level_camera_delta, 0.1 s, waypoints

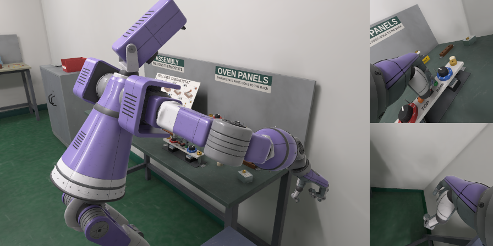R 410 584 762, -2 100 -2, 100 2 9, 41, tips 15 9 116, 15 85 117, 6 44 74, -10 40 66. L 6 617 1258, 32 95 -3, -93 31 -18, 0, tips 21 -45 80, 17 -47 124, 6 -44 74, -10 -40 66. Base. Camera 1493, 0 37 93, 100 0 0

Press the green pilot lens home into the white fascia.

R501501501500501500500t500500500i500500500m500500500r500500498 L498518500499500502500t500500500i500500500m500500500r500500500 B500500500
